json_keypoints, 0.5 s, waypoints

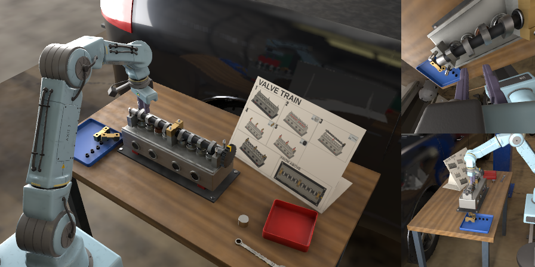R 580 142 216, 1 0 -100, -29 -96 0, 25. Base. Camera -224 -666 1030, 63 44 -64, 57 -82 0
{"arm": {"points": [579.8, 142.6, 336.4, 587.0, 163.7, 216.3, 574.0, 120.6, 216.4]}, "base": [0.0, 0.0, 0.000]}

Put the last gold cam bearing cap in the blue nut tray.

{"arm": {"points": [598.8, 35.0, 320.3, 599.4, 56.2, 200.0, 599.2, 11.2, 200.5]}, "base": [0.0, -0.1, 0.000]}
